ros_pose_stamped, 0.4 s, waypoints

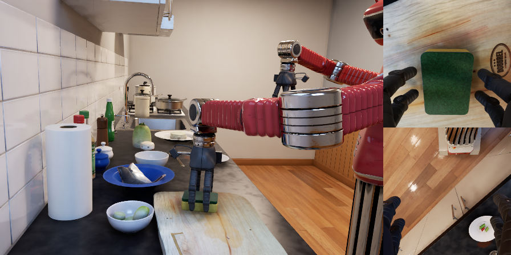R 439 -150 253, 0 0 -100, 0 100 0, 126, tips 18 -74 147, 18 74 147, -18 74 147, -18 -74 147. L 409 463 45, 0 0 -100, 50 -86 0, 86, tips 18 51 147, 18 -51 147, -18 -51 146, -18 51 147. Camera -48 1118 382, 60 -78 -18, -79 -61 4
right_pose: {position: {x: 0.4387, y: -0.1496, z: 0.2527}, orientation: {x: 0.001, y: -1.000, z: 0.000, w: 0.001}}
right_gripper: {position: 0.1261}
right_thumb: {thumb_x: 0.0184, thumb_y: -0.0738, thumb_z: 0.1467}
right_index: {index_x: 0.0184, index_y: 0.0736, index_z: 0.1467}
right_middle: {middle_x: -0.0184, middle_y: 0.0736, middle_z: 0.1467}
right_ring: {ring_x: -0.0184, ring_y: -0.0736, ring_z: 0.1467}
left_pose: {position: {x: 0.4091, y: 0.4632, z: 0.0450}, orientation: {x: -0.965, y: -0.261, z: 0.000, w: 0.000}}
left_gripper: {position: 0.0855}
left_thumb: {thumb_x: 0.0181, thumb_y: 0.0506, thumb_z: 0.1467}
left_index: {index_x: 0.0184, index_y: -0.0509, index_z: 0.1470}
left_middle: {middle_x: -0.0184, middle_y: -0.0510, middle_z: 0.1465}
left_ring: {ring_x: -0.0184, ring_y: 0.0508, ring_z: 0.1468}

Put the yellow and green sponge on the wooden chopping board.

right_pose: {position: {x: 0.4390, y: -0.1497, z: 0.2527}, orientation: {x: 0.001, y: -1.000, z: 0.000, w: 0.000}}
left_pose: {position: {x: 0.4008, y: 0.4581, z: 0.1158}, orientation: {x: -0.965, y: -0.260, z: 0.000, w: 0.000}}
left_gripper: {position: 0.1165}
left_thumb: {thumb_x: 0.0181, thumb_y: 0.0678, thumb_z: 0.1468}
left_index: {index_x: 0.0184, index_y: -0.0670, index_z: 0.1471}
left_middle: {middle_x: -0.0184, middle_y: -0.0671, middle_z: 0.1466}
left_ring: {ring_x: -0.0184, ring_y: 0.0668, ring_z: 0.1469}
